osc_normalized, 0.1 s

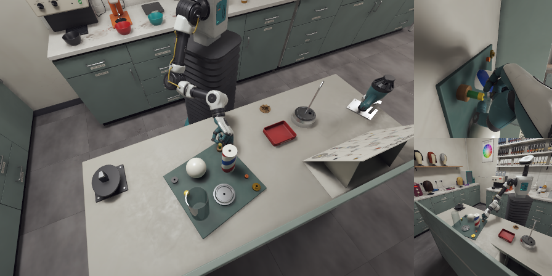R 456 -518 54, 6 -73 -68, 100 9 0, 9, tips 17 30 105, 18 64 106, 6 43 73, -10 41 65, -21 39 58. Base. Camera 746 -917 841, -38 42 -82, 77 63 -4

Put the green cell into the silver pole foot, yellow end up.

[0.000, 0.000, 0.000, 0.000, 0.000, 0.000, 0.68, 0.000, 0.000, 0.000, 0.000, 0.000, 0.000, 0.000, 0.000, 0.000, 0.000, 0.000, 0.000, 0.000, 0.000, 0.000, 0.000, 0.000, 0.000]
